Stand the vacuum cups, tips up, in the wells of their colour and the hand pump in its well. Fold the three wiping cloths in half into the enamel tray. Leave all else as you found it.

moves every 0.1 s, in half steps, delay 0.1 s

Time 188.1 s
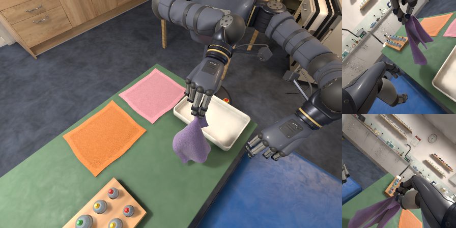C556 R522596316481593467454462420000t518550621i524556626m506554625r490543556l478542551e496574417 L567617299500600500589500546052t515487624i524420625m506420625r490460566l478461560e634600365

hold
hold
hold
hold
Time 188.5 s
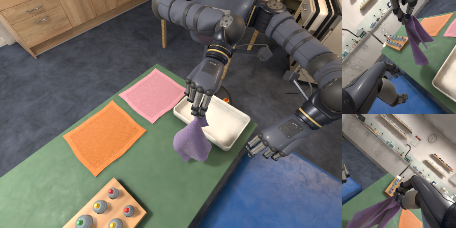C556 R522596316481593467454462420000t518550621i524556626m506554625r490543556l478542551e496574417 L567617299500600500589500546052t515487624i524420625m506420625r490460566l478461560e634600365

hold
hold
hold
hold
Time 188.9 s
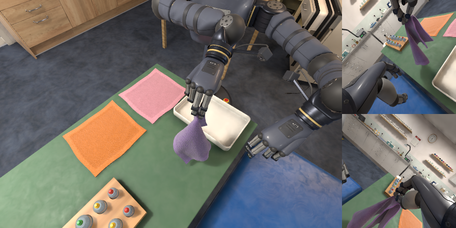C556 R522596316481593467454462420000t518550621i524556626m506554625r490543556l478542551e496574417 L567617299500600500589500546052t515487624i524420625m506420625r490460566l478461560e634600365

hold
hold
hold
hold
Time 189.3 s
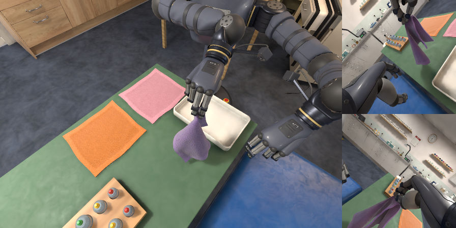C556 R522596316481593467454462420000t518550621i524556626m506554625r490543556l478542551e496574417 L567617299500600500589500546052t515487624i524420625m506420625r490460566l478461560e634600365

hold
hold
hold
hold
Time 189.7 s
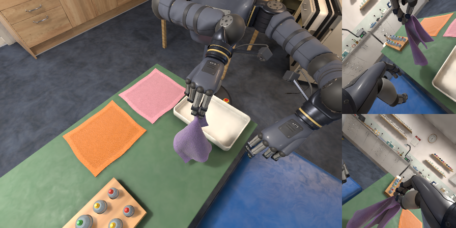C556 R522596316481593467454462420000t518550621i524556626m506554625r490543556l478542551e496574417 L567617299500600500589500546052t515487624i524420625m506420625r490460566l478461560e634600365

hold
hold
hold
hold
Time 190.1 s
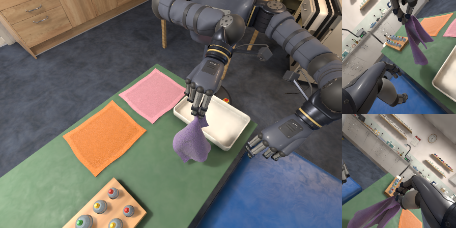C556 R522596316481593467454462420000t518550621i524556626m506554625r490543556l478542551e496574417 L567617299500600500589500546052t515487624i524420625m506420625r490460566l478461560e634600365

hold
hold
hold
hold
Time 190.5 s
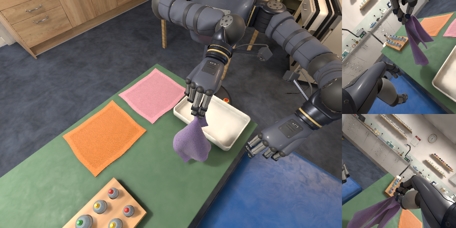C556 R522596316481593467454462420000t518550621i524556626m506554625r490543556l478542551e496574417 L567617299500600500589500546052t515487624i524420625m506420625r490460566l478461560e634600365

hold
hold
hold
hold
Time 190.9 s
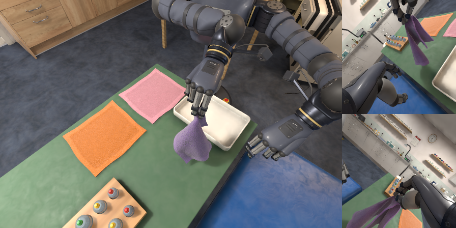C556 R522596316481593467454462420000t518550621i524556626m506554625r490543556l478542551e496574417 L567617299500600500589500546052t515487624i524420625m506420625r490460566l478461560e634600365

hold
hold
hold
hold
L500502500505496503500t500501500i500498500m500499500
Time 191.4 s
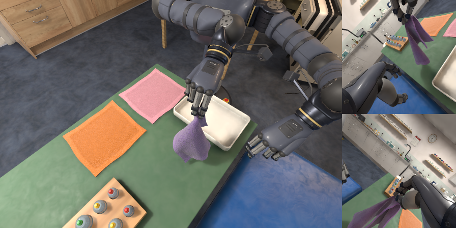C556 R522596316481593467454462420000t518550621i524556626m506554625r490543556l478542551e496574417 L567617299500600500589500546052t515487624i524420625m506420625r490460566l478461560e634600365

L500508500508492509500t500503500i500496500m500497500
L500514500511490514500
L502516500513488516500t500503500i499497500m500496500
L502518500513486518500t500503500i499498500
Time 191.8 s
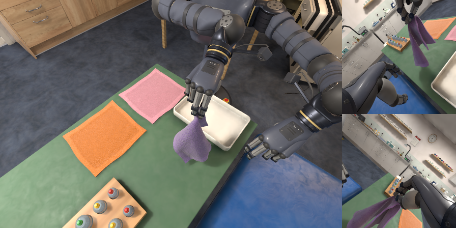C556 R522596316481593467454462420000t518550621i524556626m506554625r490543556l478542551e496574417 L567619299494600505587503550057t515489624i524417625m506418625r490460566l478461560e635602365

L502520500516484519500t501503500i500497500m500497500
L500520500516484519500t501504500i500497500m500497500
L502520500516484519500i500497500m500497500e523516512
L502522502516484521500t500504500i500496500m500496500
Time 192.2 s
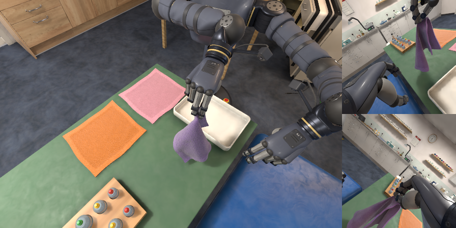C556 R522596316481593467454462420000t518550621i524556626m506554625r490543556l478542551e496574417 L567623300478597515579509560064t515492624i524414625m506414625r490460566l478461560e638607367

L502522502516484521500
L502522502516484519500t500504500i500496500m500496500
L500522500518484519500
L500522502518484519500t500504500i500496500m500496500
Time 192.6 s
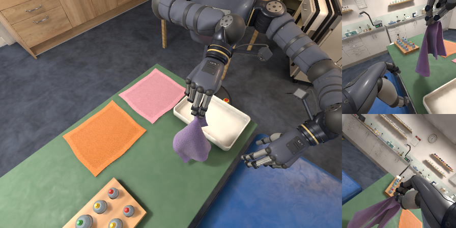C556 R522596316481593467454462420000t518550621i524556626m506554625r490543556l478542551e496574417 L566628300461589523569512571072t515496624i524409625m506410625r490460566l478461560e643611369

L502520502516484519500
L502520502514484520500t500505500i500496500m500496500
L500522502516484521500m500497500
L500522502516484521500t500504500i500496500m500496500
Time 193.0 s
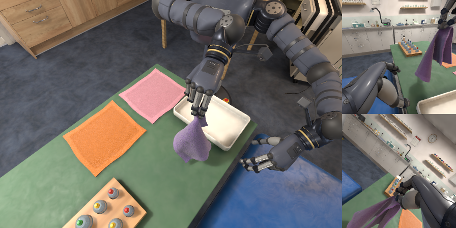C556 R522596316481593467454462420000t518550621i524556626m506554625r490543556l478542551e496574417 L566632300446579528558512580081t515501624i524405626m506405625r490460566l478461560e647616372

L500524502516484519500t500503500i500497500m500496500
L500522502516484519500t500504500i500496500m500496500
L500522502516484519500t500503500i500497500m500497500
L500522502516484519500t500503500i500497500m500496500
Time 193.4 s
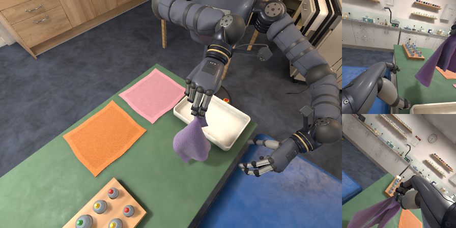C556 R522596316481593467454462420000t518550621i524556626m506554625r490543556l478542551e496574417 L566637301431566529546509588091t515506624i524400625m506400625r490460566l478461560e650621376

L501524504516484519500t500503500i500497500m500496500
L499522504516484519500t500503499i500498499m500496500
L498520502515486517500t500503499i500498499m500497500
L500516502511490514500i500497499
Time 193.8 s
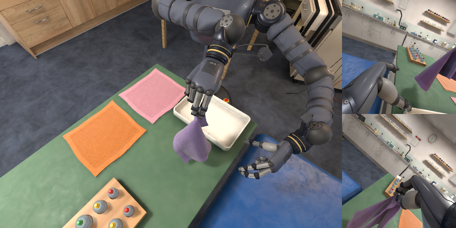C556 R522596316481593467454462420000t518550621i524556626m506554625r490543556l478542551e496574417 L565641301418551527533504594096t515510624i524397625m506396625r490460566l478461560e654626379

L498512502508492511500
hold
hold
hold
